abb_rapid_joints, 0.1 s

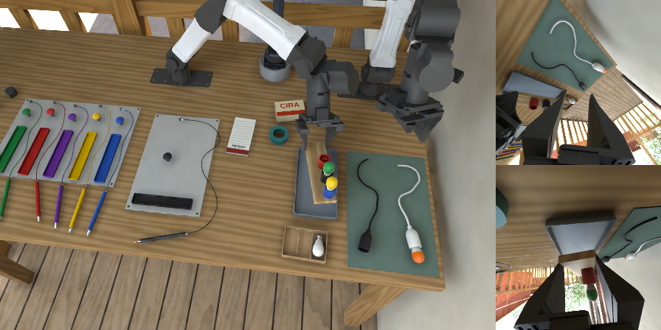R joints 65 37 73 43 123 46, 331 135 62, 65 12 -75, -19 98 0, 53. L joints 0 -6 92 69 90 -61, 374 341 207, 41 1 -91, 79 50 36, 40. Camera 913 58 897, -51 -9 -85, -13 99 -3
T_ROB_R: MoveAbsJ [65.4,36.6,73.4,42.9,123.0,46.5], vmax, fine, tool0;
T_ROB_R: g_MoveTo 53.0;
T_ROB_L: MoveAbsJ [-0.5,-5.9,92.2,69.4,90.1,-60.6], vmax, fine, tool0;
T_ROB_L: g_MoveTo 40.1;

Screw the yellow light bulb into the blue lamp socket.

T_ROB_R: MoveAbsJ [66.0,42.7,62.2,53.4,124.2,55.3], vmax, fine, tool0;
T_ROB_R: g_MoveTo 43.0;
T_ROB_L: MoveAbsJ [-4.2,-5.1,91.4,68.4,88.4,-56.0], vmax, fine, tool0;
